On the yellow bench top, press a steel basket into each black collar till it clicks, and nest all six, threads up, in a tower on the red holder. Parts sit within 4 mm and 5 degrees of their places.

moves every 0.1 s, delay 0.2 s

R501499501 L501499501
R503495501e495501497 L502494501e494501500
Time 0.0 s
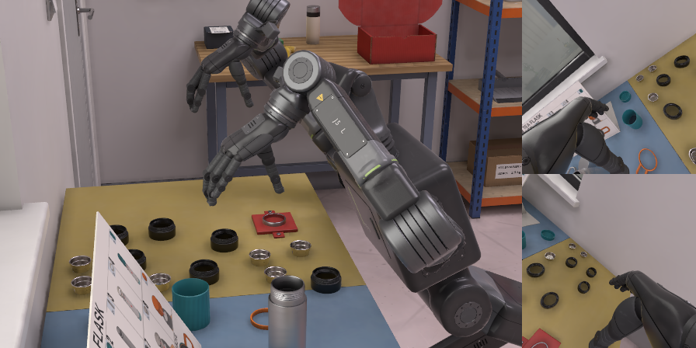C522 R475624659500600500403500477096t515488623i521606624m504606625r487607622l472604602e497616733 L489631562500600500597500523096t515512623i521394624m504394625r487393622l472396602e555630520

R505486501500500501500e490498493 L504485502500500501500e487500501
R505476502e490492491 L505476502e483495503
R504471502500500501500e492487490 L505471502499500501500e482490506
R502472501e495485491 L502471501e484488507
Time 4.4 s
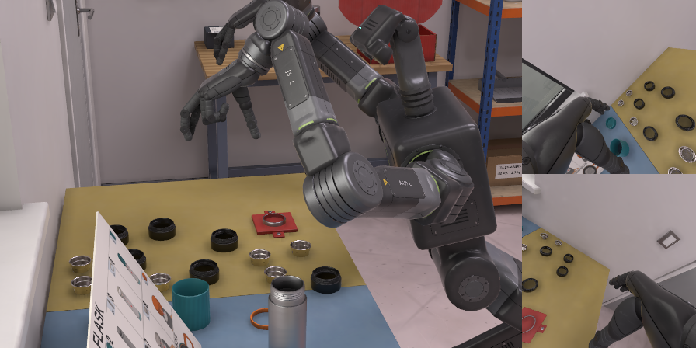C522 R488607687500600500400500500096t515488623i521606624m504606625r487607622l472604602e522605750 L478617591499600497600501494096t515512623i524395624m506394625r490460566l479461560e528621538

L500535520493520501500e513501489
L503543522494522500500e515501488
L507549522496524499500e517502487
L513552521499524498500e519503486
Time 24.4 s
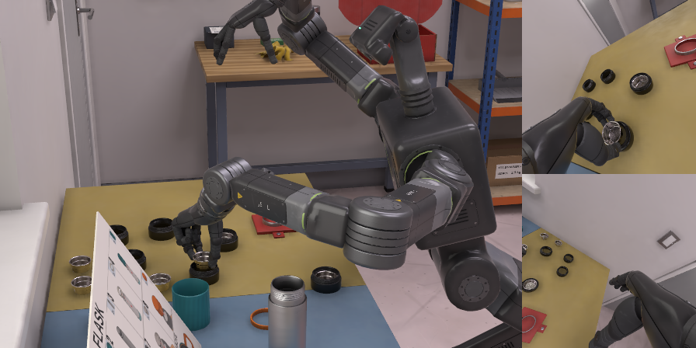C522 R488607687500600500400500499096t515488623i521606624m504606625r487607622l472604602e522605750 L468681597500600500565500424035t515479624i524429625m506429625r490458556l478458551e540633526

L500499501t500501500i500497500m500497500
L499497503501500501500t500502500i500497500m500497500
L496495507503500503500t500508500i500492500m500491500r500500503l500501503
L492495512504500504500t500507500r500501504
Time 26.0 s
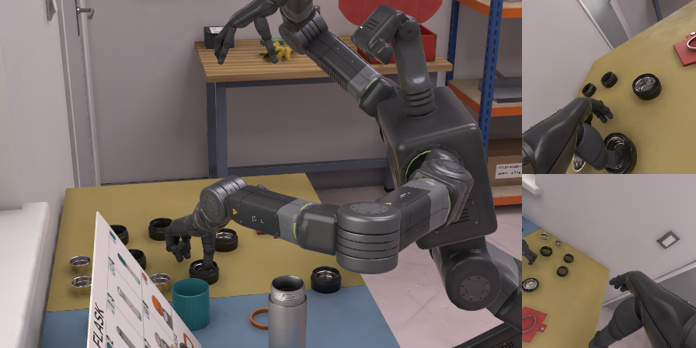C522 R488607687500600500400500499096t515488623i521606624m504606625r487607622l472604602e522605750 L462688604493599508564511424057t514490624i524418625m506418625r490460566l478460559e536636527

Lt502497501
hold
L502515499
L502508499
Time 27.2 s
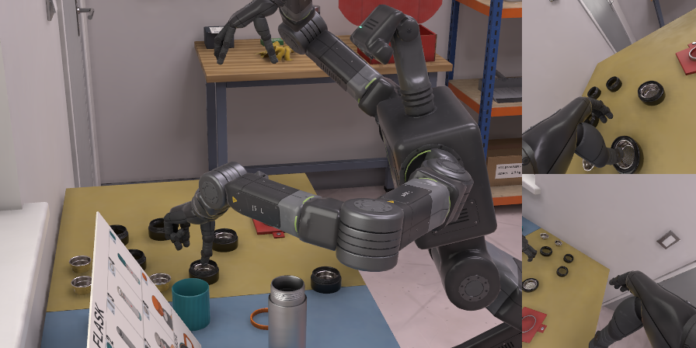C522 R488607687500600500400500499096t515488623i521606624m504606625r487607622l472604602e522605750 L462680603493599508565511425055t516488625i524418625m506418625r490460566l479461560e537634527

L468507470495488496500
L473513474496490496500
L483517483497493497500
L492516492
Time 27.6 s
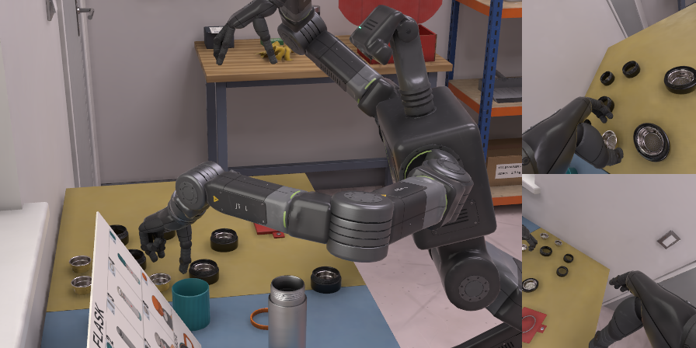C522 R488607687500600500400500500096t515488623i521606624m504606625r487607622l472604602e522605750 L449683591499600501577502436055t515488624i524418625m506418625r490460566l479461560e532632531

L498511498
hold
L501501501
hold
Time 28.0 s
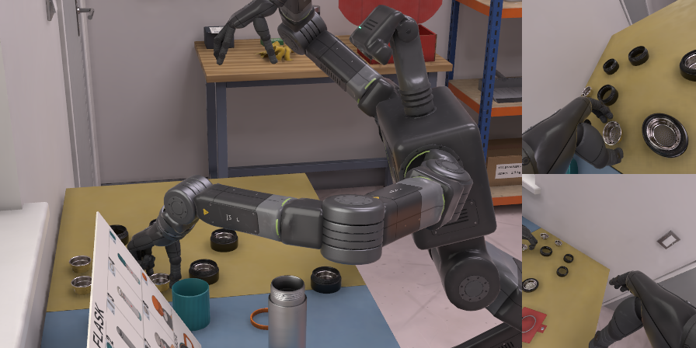C522 R488607687500600500400500499096t515488623i521606624m504606625r487607622l472604602e522605750 L447688588500600500579500438055t515488624i524418625m506418625r490460566l479461560e531634531

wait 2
Lt500497500i500503500m500503500
Lt500492500i500509500m500509500
Lt500496500i500505500m500506500
Lt500494500i499502500m500502500r500500499l500500499
Lt500499500i500502500m500502500r500501500l500499500
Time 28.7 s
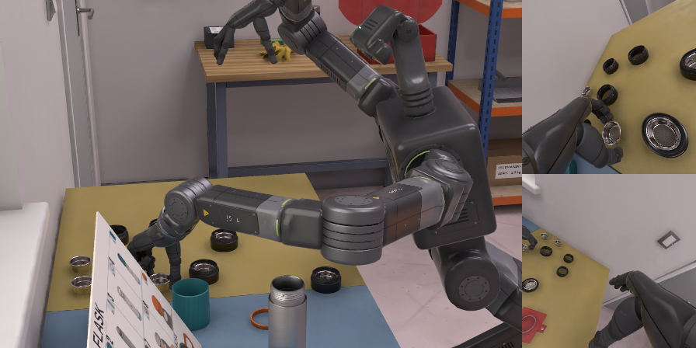C522 R488607687500600500400500499096t515488623i521606624m504606625r487607622l472604602e522605750 L447688588500600500579500438045t515484624i524423625m506423626r490460566l479461560e531634531

Lt500496500i500505500m500505500r500500501l500499500
Lt500496500r500500501l500500501
Lt500495500i500504500m500504500
Lt500495499i499502500m500502499r500500499l500501500
Lt500489498i499505499m500505498r500500497l500500497
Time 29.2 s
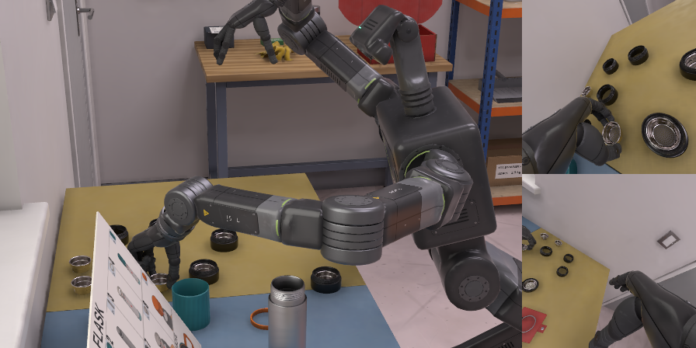C522 R488607687500600500400500500096t515488623i521606624m504606625r487607622l472604602e522605750 L447688588500600500579500438038t515481625i524428626m506428626r490460566l479461560e531634531

Lt501482496i499508498m500508497l501500497
Lt501483496r500500497
L501498501t501482496i499509498m500509497r500500497l501499497
L497491505r500500497
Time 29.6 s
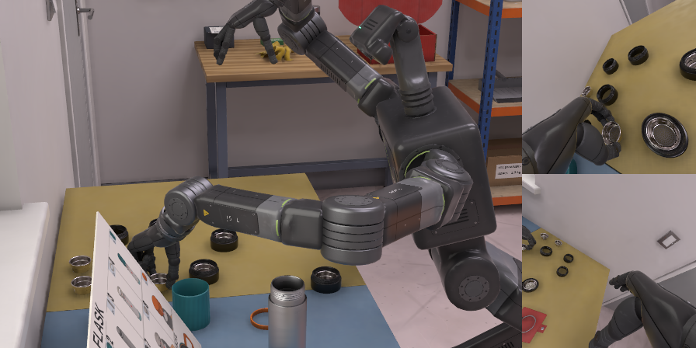C522 R488607687500600500400500500096t515488623i521606624m504606625r487607622l472604602e522605750 L447688588500600500579500438035t515479624i524429625m506428625r490460563l479461557e531634531

L492483512r500500497
L483476523r500500497l500500498
L476474531e473485528
L472480536t502483496r500499497l500500498e470486534
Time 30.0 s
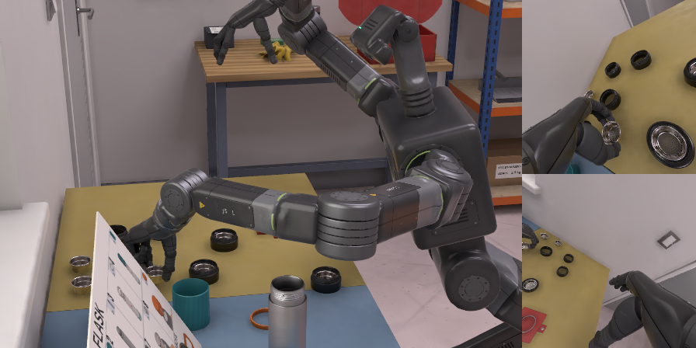C522 R488607687500600500400500500096t515488623i521606624m504606625r487607622l472604602e522605750 L445684591500600500579500438035t515478624i524429625m506428625r490460560l479460555e529633533

L473489535
L480499527
L488506516m500509498r499499499l500499499
L495508507
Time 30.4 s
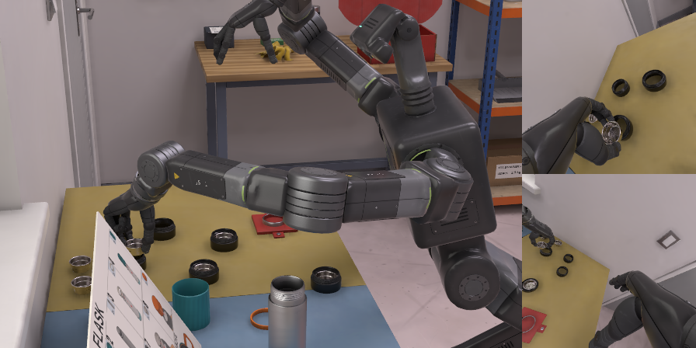C522 R488607687500600500400500499096t515488623i521606624m504606625r487607622l472604602e522604750 L432678606501600500578499438035t516478624i524429625m506429625r490459557l479460552e516628548

L499507502
L501504500t501483496r500499499l500499499
hold
hold
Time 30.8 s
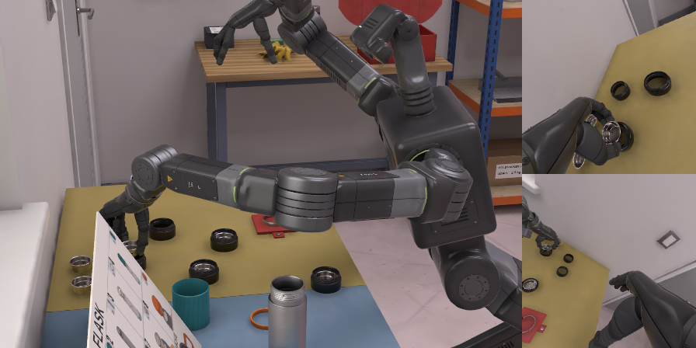C522 R488607687500600500400500499096t515488623i521606624m504606625r487607622l472604602e522604750 L431681608500600500579500438035t516478624i524429625m506429625r490459557l478459552e514630550

L501500500t501487498i499507499m500507498r500499500
L501501500t500496500i500502500m500502500r499500500
L501502500t500501500i500499500m500499500r500501500
Lt500501500r500501500
L500499501t500501500i500498500m500498500
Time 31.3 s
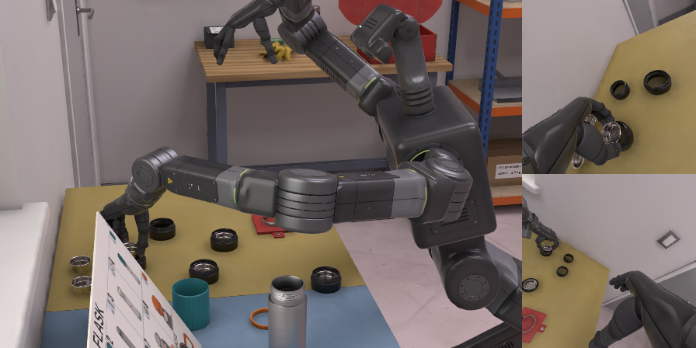C522 R488607687500600500400500500096t515488623i521606624m504606625r487607622l472604602e522604750 L431682608500600500579500438036t515480625i524428625m506428626r490458556l478458551e514630550

L499497502501499501500t500502500i500497500m500498500
L494495506502500503500t500505500i500494500m500493500r500500502l500501501
L490495509504500505500t500508500i500492500m500491500r500501504l501502503
L488497511504500506500t500506500l501502506
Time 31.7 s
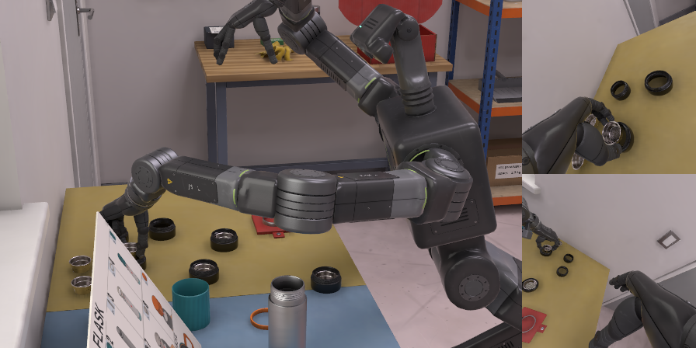C522 R488607687500600500400500499096t515488623i521606624m504606625r487607622l472604602e522604750 L429681609498600501579502439043t515483625i524424625m506425626r490459556l478458551e514631550

L489500510504500505500r500501506l500500504
L493505507l500501503
L498513503501500502500r500500504l500500502
L501517501r500500502e498507500
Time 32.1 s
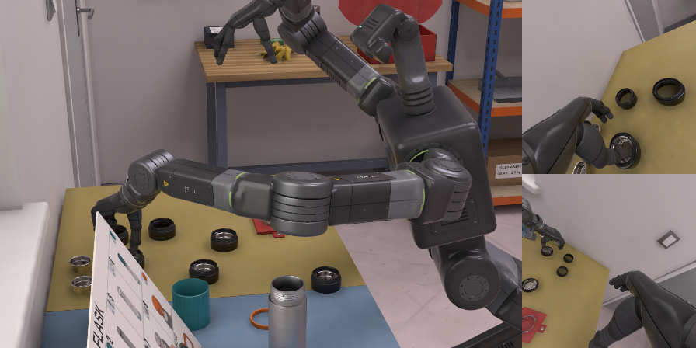C522 R488607687500600500400500500096t515488623i521606624m504606625r487607622l472604602e522604750 L424682613492599506578510439055t515488625i524418625m506417626r490460563l478460556e512633552

L501517500r500500502l501500502e498505501
L501515500
L501513500
L502517500l500500501
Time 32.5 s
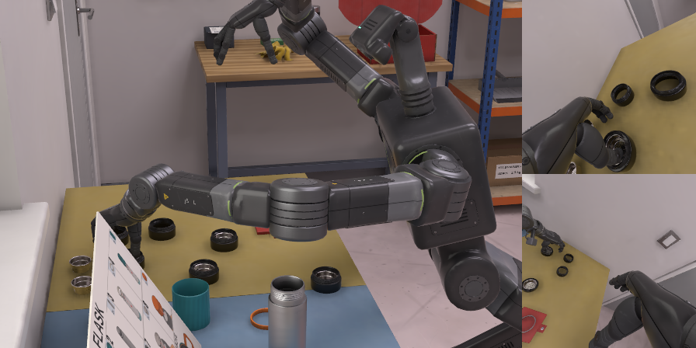C522 R488607687500600500400500500096t515488623i521606624m504606625r487607622l472604602e522605750 L424688613491599507578511439056t515489625i524418625m506417626r490460565l479461559e512635552

L501521500
L501521499
hold
hold
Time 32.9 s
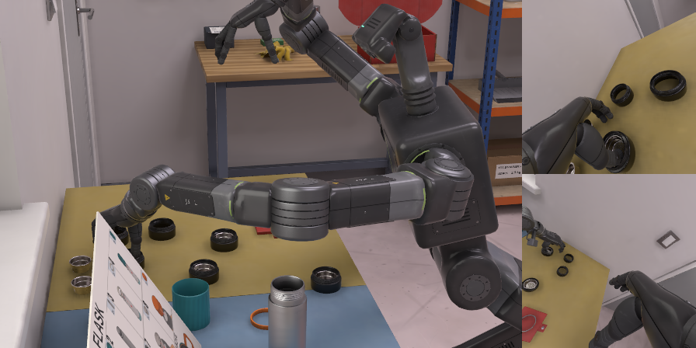C522 R488607687500600500400500499096t515488623i521606624m504606625r487607622l472604602e522605750 L424688614491599506578511439057t514490624i524418625m506417626r490460566l479461559e511636552

Lt502499501
L501518498
L501510498t503499501
L501500498t503499501
L501491498
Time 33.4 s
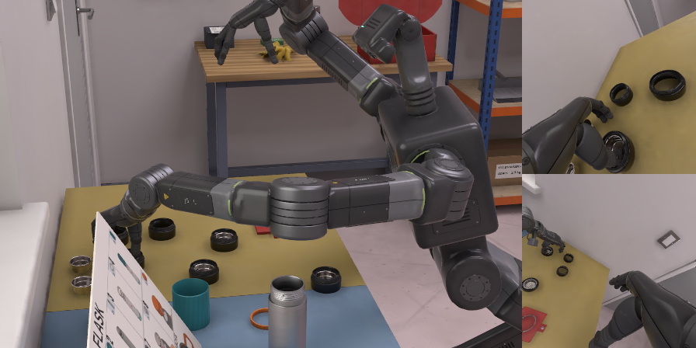C522 R488607687500600500400500500096t515488623i521606624m504606625r487607622l472604602e522605750 L424688614492600506578510439056t514489624i524418625m506417626r490460566l479461560e511636553

L501483498t503499501
L499475493501499501500t501500500
L495475485500498500500t499500500e500491502
L487484471498497498500e499496504
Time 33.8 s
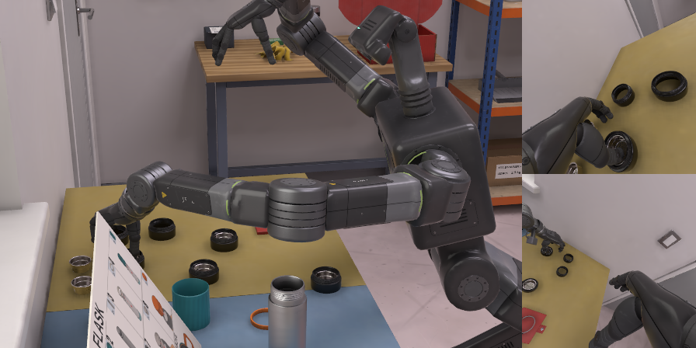C522 R487607687500600500400500500096t515488623i521606624m504606625r487607622l472604602e522605750 L424686613492600506578510439055t516488625i524418625m506417626r490460566l479461560e511635552

L480495460497496496500e494503509
L477503454497495495500e490508513
L478506455497495496500t499501500e488509516
L484511465497496497500
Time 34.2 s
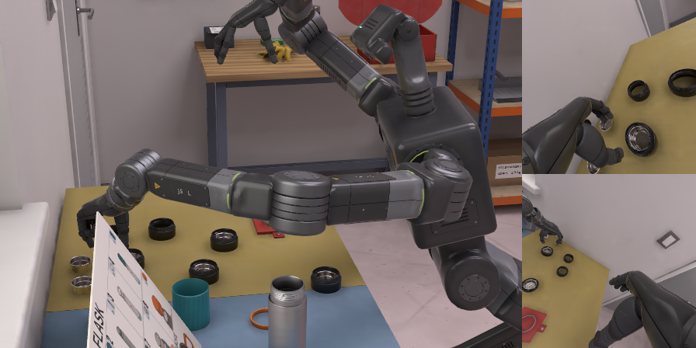C522 R488607687500600500400500499096t515488623i521606624m504606625r487607622l472604602e522605750 L419679602495600504581507442055t516488625i524418625m506417626r490460566l479461560e511633553

L490516478498497498500
L496517490
L499514497
L501507500
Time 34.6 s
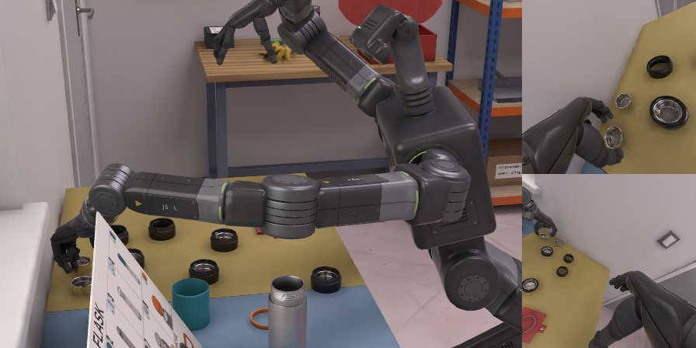C522 R488607687500600500400500500096t515488623i521606624m504606625r487607622l472604602e522605750 L411685586500600500585500447056t515489625i524418625m506417626r490460566l479461560e507638559

hold
hold
hold
Lt500495500i500506500m500506500
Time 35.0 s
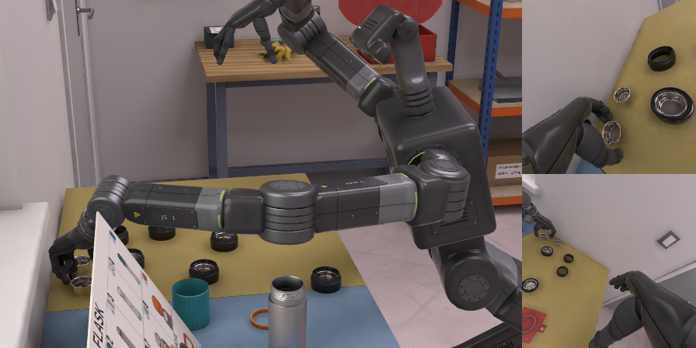C522 R488607687500600500400500499096t515488623i521606624m504606625r487607622l472604602e522605750 L411688586500600500585500447056t515489625i524418625m506417626r490460566l479461560e507639558

Lt500490500i500511500m500512500
Lt500489500i500511500m500512500
Lt500496500i500506500m500506500
Li499501500
Lt501493498i499503499m500503498l500500499
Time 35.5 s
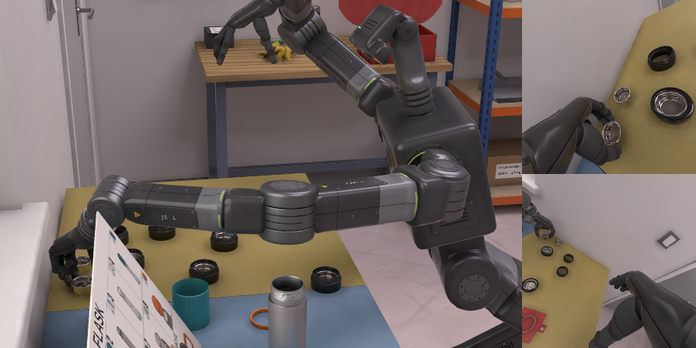C522 R488607687500600500400500499096t515488623i521606624m504606625r487607622l472604602e522605750 L411688586500600500585500447039t515481625i524427626m506427626r490460566l479461560e507639558

Lt501486497i499506499m500506498r500500497l500500497
Lt501481496i499508498m500508497l501500497
L503494503t501483496i499508498r500500497
L505486508t501483496i499510498m500509497r500500497l501499498
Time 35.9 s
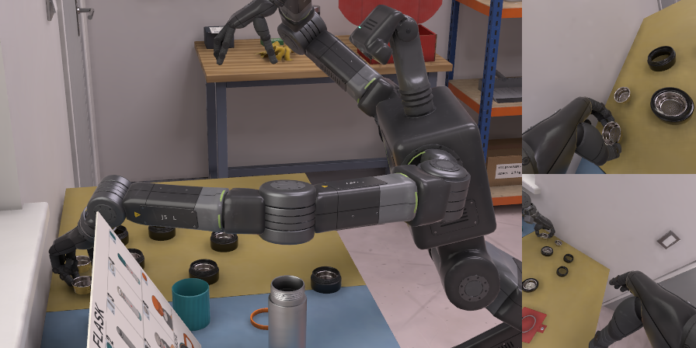C522 R488607687500600500400500500096t515488623i521606624m504606625r487607622l472604602e522605750 L411688586500600500585500447036t515479624i524429625m506429625r490460564l478461558e507639558

L510477518l501499498
L516473529r500500497l500500498
L522476539r500500497l500500498e506479496
L526486546e504480499
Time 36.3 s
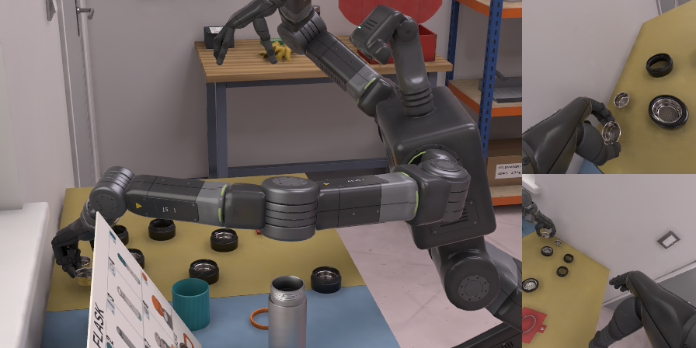C522 R488607687500600500400500500096t515488623i521606624m504606625r487607622l472604602e522605750 L413683589500600500585500447035t515479624i524429625m507429625r490460561l479460555e508636557

L528495550i499509498m499509498r500499497l500499498e503483502
L528499551
L528499552
L528498552r500499499l500499498
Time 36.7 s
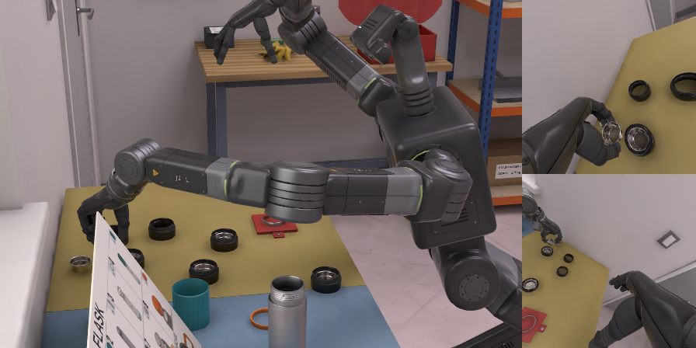C522 R488607687500600500400500499096t515488623i521606624m504606625r487607622l472604602e522605750 L422677607500600500585500447035t515479624i524429625m506429625r490460558l479460553e511628556

L527498550e496485517
L527499549e494486521
L524501543r499498499e494490520
L519504535e495492518
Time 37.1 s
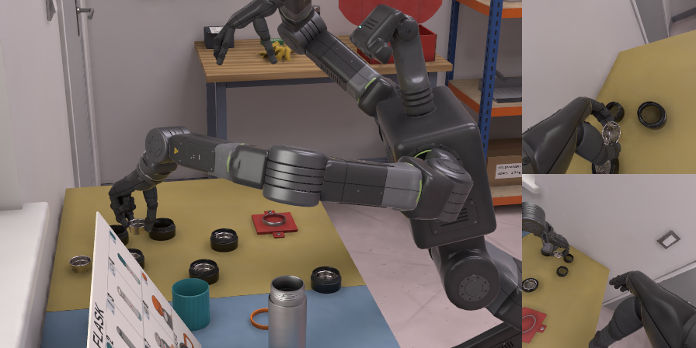C522 R488607687500600500400500500096t515488623i521606624m504606625r487607622l472604602e522605750 L433677629500600500585500447035t515479624i524429625m506429625r490459557l478458551e510622560

L513508522e495497514
L507509512
L503506504
hold
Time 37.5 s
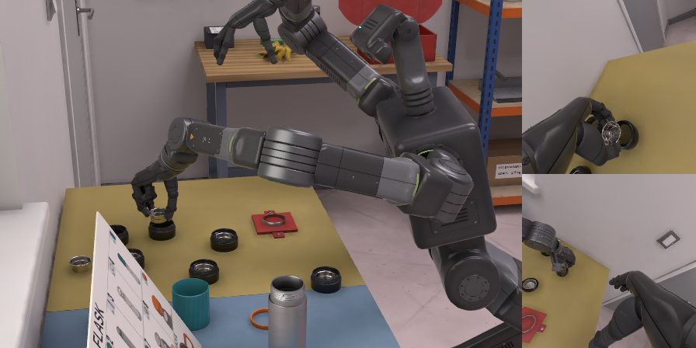C522 R488607687500600500400500500096t515488623i521606624m504606625r487607622l472604602e522605750 L441679643500600500585500447035t515479624i524429625m506429625r490457556l478458550e508618567

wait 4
L501499499
hold
L501499499
hold
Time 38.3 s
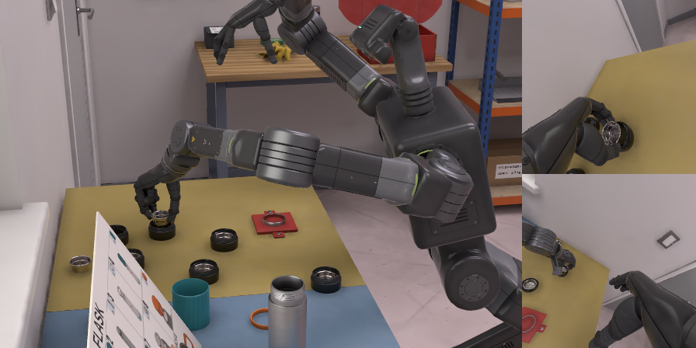C522 R488607687500600500400500499096t515488623i521606624m504606625r487607622l472604602e522605750 L442681644500600500585500447035t515479624i524429625m506429625r490457556l478458550e508619568

hold
L501500500t500487498i499507499m500507498
L500501500t500496500i500502500m500502500
L501502500t500501500i500499500m500499500
L501501500t500501500i500498500
L500499500t500501500i500498500m500498500
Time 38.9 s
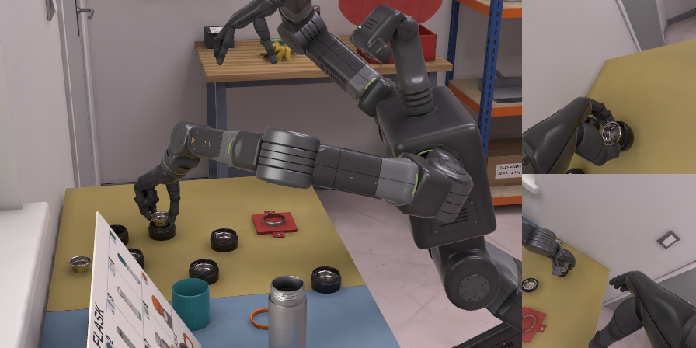C522 R488607687500600500400500500096t515488623i521606624m504606625r487607622l472604602e522605750 L442682644500600500585500447037t515481625i524429626m506429626r490457556l478458550e507619568

L498497501501500501500t500502500i500498500m500498500
L494495505502500503500t500505500i500494500m500493500r500501501l500501501
L489495508503500505500t500508500i500491500m500491500r500501502l501503503
L487496509504500506500t500506500r500502506l500501504
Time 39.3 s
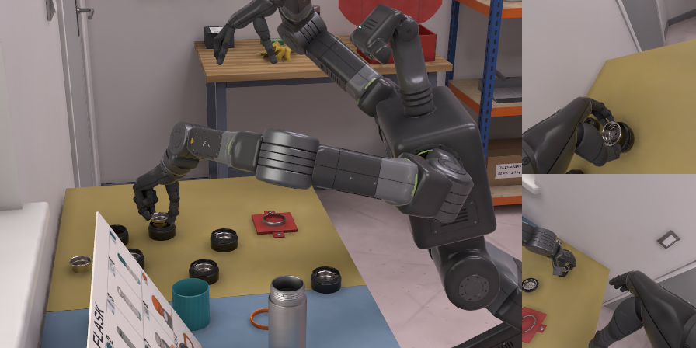C522 R488607687500600500400500500096t515488623i521606624m504606625r487607622l472604602e522605750 L441682645499600501585501447041t515482624i524426626m506426626r490457556l478458550e507619568

L489500508504500506500r500501504l501502504
L493506505r501503504l501501505
L497513502r500502503l501501504
L500516500500500501500r500501503l500500503
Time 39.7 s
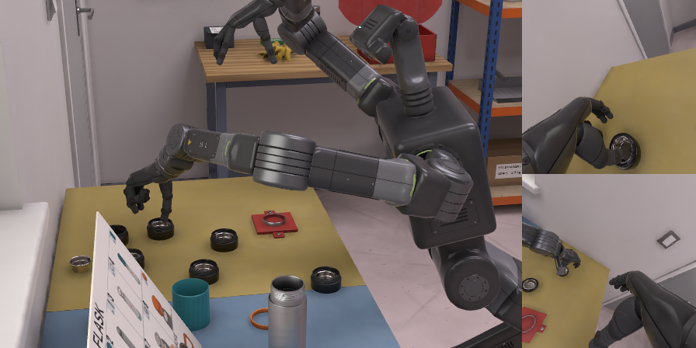C522 R488607687500600500400500500096t515488623i521606624m504606625r487607622l472604602e522605750 L435682649491599506584510447056t515489624i524418626m506418626r490460561l479461556e506622570

L501517500r500500502
L501515499l500500501e498505502
L501514499r500499502
L502517499t501499500
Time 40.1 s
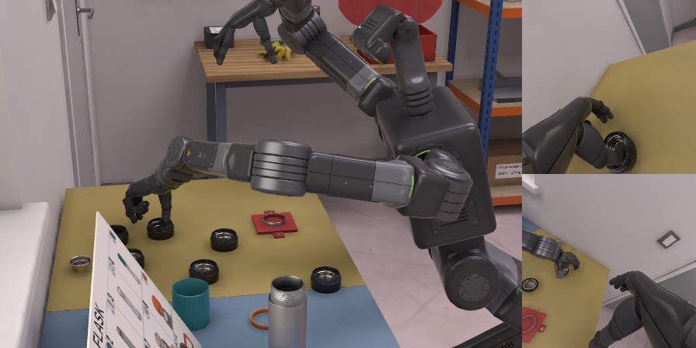C522 R488607687500600500400500499096t515488623i521606624m504606625r487607622l472604602e522605750 L435688649490599506584511447057t514490624i524418626m506418626r490461564l478461559e505624571

L501520499
L500520498
Lt503499501
hold
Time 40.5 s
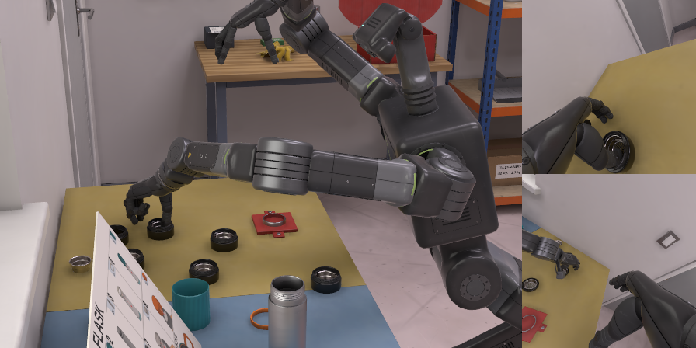C522 R488607687500600500400500499096t515488623i521606624m504606625r487607622l472604602e522605750 L435688649491599506584511447056t513489623i524418626m506418626r490460566l478461559e504625571

Lt504499502
L500518498
L500509498
L500500498t505500502
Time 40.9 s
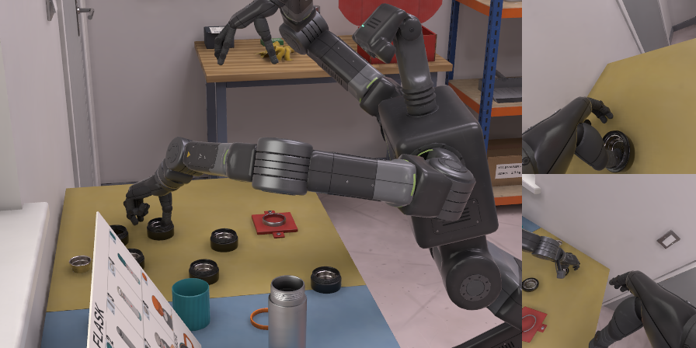C522 R488607687500600500400500500096t515488623i521606624m504606625r487607622l472604602e522605750 L435688649492600505584509447055t513488624i524418626m506418626r490460566l478461559e504625572

L499491497t505501501
L498482496
L495472489501499502500t500501500e505489495
L490469481500499500500t498500499
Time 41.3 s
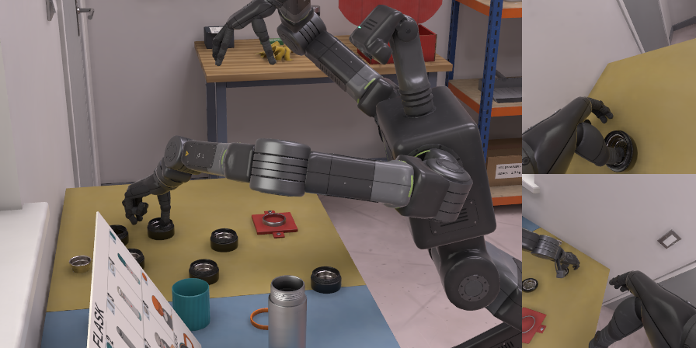C522 R487608687500600500400500500096t515488623i521606624m504606625r487607622l472604602e522605750 L434687649492600505584509447055t517488626i524418626m506418626r490460566l478461559e504625571

L481478470499498499500t497500499
L474490462499497497500t498500499
L469498456499497497500
L468500454499497497500
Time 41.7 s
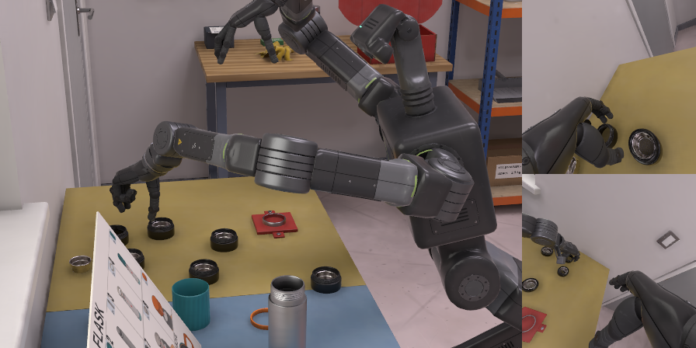C522 R488607687500600500400500499096t515488623i521606624m504606625r487607622l472604602e522604750 L428677639492600504585509449055t516488625i524418626m506418626r490460566l478461559e506622568

L468504452498497497500e495516503
L469510454498497497500e492517510
L473518460498497498500
L477522467499497498500
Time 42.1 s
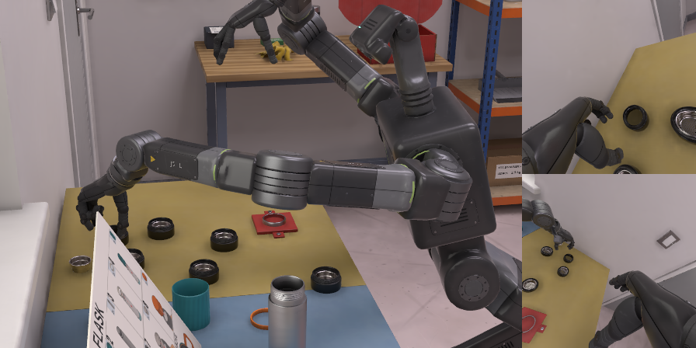C522 R488607687500600500400500500096t515488623i521606624m504606625r487607622l472604602e522605750 L413679618498600502588503453056t515489624i524418626m506418626r490460566l478461559e504630568

L484521476499498499500
L491515486
L497508494
hold
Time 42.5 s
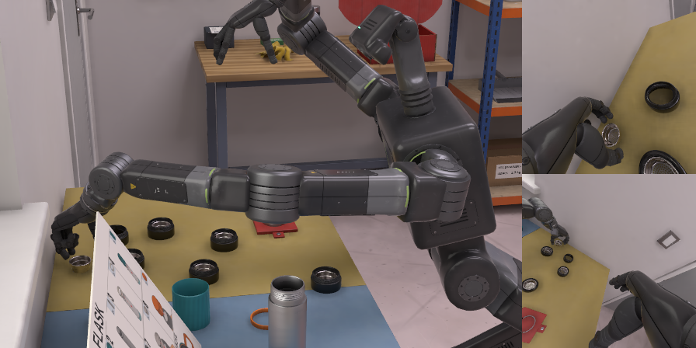C522 R488607687500600500400500500096t515488623i521606624m504606625r487607622l472604602e522605750 L406687607500600501589500455056t515489624i524418626m506418626r490460566l478461559e502636571

hold
hold
hold
hold
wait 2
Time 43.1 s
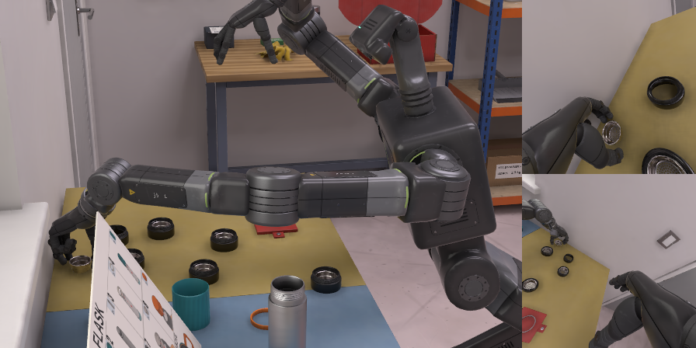C522 R488607687500600500400500499096t515488623i521606624m504606625r487607622l472604602e522605750 L405688607500600500589500455056t515489624i524418626m506418626r490460566l478461559e501638572

hold
Lt500494500i500506500m500506500
Lt500489500i500511500m500512500
Lt500496500i500505500m500505500
Lt500494499i499502499m500502499
Lt500499500i500503500m500503500
Lt500497500i500505500
